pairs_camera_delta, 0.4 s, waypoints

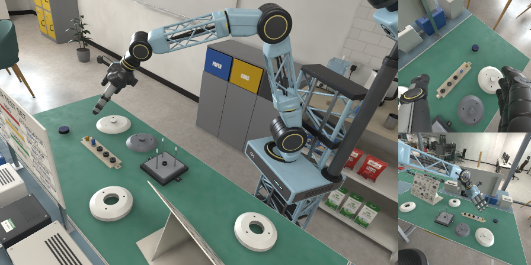R -383 -145 1107, -64 59 49, 4 -62 78, 152, tips 0 -92 176, 30 90 178, 0 90 178, -30 90 178. Base. Camera 826, 12 -81 -57

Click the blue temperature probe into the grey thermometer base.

position x=-9 y=+63 z=+44 thumb thumb_x=+0 thumb_y=+0 thumb_z=+0 index index_x=+0 index_y=+0 index_z=+0 middle middle_x=+0 middle_y=+0 middle_z=+0 ring ring_x=+0 ring_y=+0 ring_z=+0 | base forward=+0 left=+0 turn_left=+0.0
